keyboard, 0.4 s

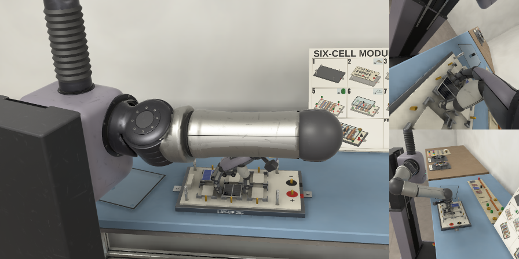R 61 661 977, 1 100 6, -99 0 16, 50, tips 13 8 105, 20 70 105, 6 70 106, -8 34 55. Base. Camera 694, -2 45 89, 100 5 0

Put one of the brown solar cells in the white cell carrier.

> a4 r38 w8
